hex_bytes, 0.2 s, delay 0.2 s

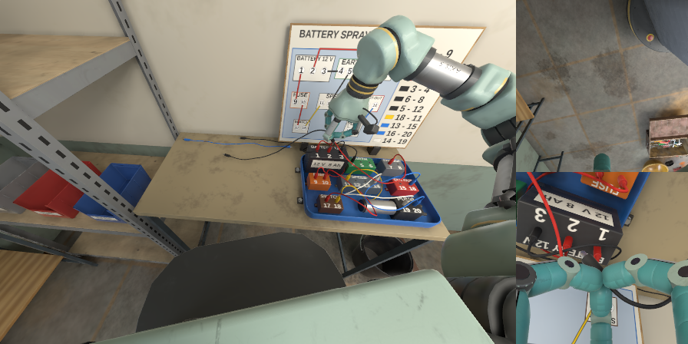R 222 335 420, -7 99 14, -96 -10 24, 2, tips 0 -8 131, 9 4 132, -9 4 132. L -411 205 50, 0 100 0, 98 0 17, 142, tips 0 82 147, 71 -41 147, -71 -41 147. Base. Head -10 50. Camera 531, 0 77 64, 100 0 0

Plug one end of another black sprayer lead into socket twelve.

7D55C18E56638538D8FFF8008008008008008008008008007FC8047FD800800800000800800800800800800800800800800800800800800
